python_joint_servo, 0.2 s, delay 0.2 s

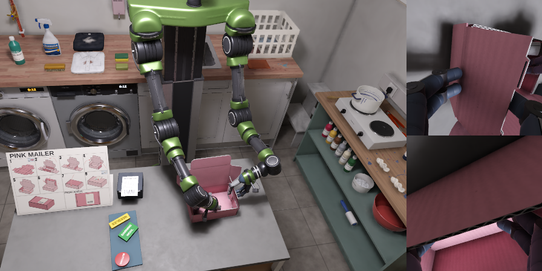R joints -10 35 47 43 -80 124, 592 -34 22, -38 10 -92, -38 -92 5, 61, tips 0 -40 145, 12 39 146, -12 38 146. L joints 6 20 76 69 -96 93, 586 104 93, 1 -49 -87, 2 -87 49, 33, tips 0 26 145, 12 -24 147, -12 -25 146. Torso joints 709. Base. Camera 1364 -410 1354, -66 27 -70, 28 95 9
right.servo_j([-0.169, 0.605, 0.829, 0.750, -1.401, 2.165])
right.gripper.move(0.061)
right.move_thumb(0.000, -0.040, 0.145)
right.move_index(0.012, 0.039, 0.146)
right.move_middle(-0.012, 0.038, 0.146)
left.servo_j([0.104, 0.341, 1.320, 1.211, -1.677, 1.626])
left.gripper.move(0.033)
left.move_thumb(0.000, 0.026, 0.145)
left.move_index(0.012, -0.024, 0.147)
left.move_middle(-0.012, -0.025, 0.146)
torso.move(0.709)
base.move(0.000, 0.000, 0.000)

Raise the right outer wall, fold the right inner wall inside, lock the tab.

right.servo_j([-0.165, 0.614, 0.778, 0.766, -1.378, 2.122])
right.gripper.move(0.046)
right.move_thumb(0.000, -0.037, 0.146)
right.move_index(0.012, 0.024, 0.145)
right.move_middle(-0.012, 0.038, 0.147)
left.servo_j([0.115, 0.349, 1.316, 1.217, -1.690, 1.628])
left.move_thumb(0.000, 0.026, 0.146)
left.move_index(0.012, -0.025, 0.147)
left.move_middle(-0.012, -0.023, 0.146)
torso.move(0.708)
